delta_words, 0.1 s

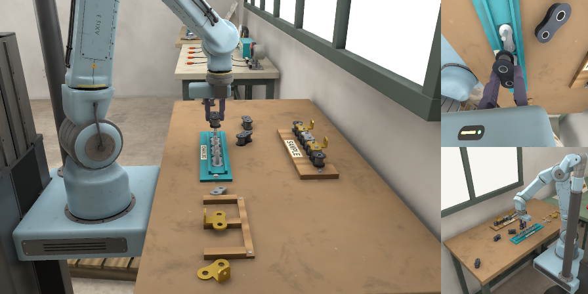R -4 328 958, 0 100 1, 100 0 9, 24. Camera 422, 0 40 92, 100 0 0

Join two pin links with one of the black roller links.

R right 2 down 9 near 8 cw 2 close 9
